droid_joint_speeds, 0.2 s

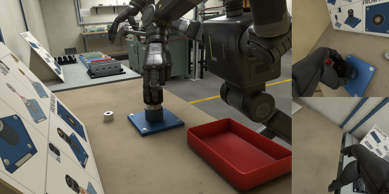R joints 122 41 -76 113 -98 98 -110, 470 -133 213, 0 0 -100, 100 0 0, 96, tips 15 -12 123, 21 106 124, 4 106 125, -13 107 122, -28 104 102. L joints -30 147 46 119 99 -92 140, 438 250 94, 0 0 -100, -29 -96 0, 47, tips 15 -15 124, 24 -77 125, 5 -77 125, -10 -43 56, -22 -42 51. Torso joints 187. Camera 545 820 295, -14 -93 -34, -98 17 -7

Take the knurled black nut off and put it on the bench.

[-0.01, 0.00, -0.01, 0.01, -0.01, -0.01, 0.01, 0.00, 0.000, 0.000, 0.000, 0.000, 0.000, 0.000, 0.000, 0.000, 0.000, 0.000, 0.000, 0.000, 0.000, 0.000, 0.000, 0.01, -0.20, 0.27, 0.01, -0.09, -0.21, -0.31, 0.66, 0.000, 0.000, 0.000, 0.000, 0.000, 0.000, 0.000, 0.000, 0.000, 0.000, 0.000, 0.000, 0.000, 0.000, 0.000, 0.005]
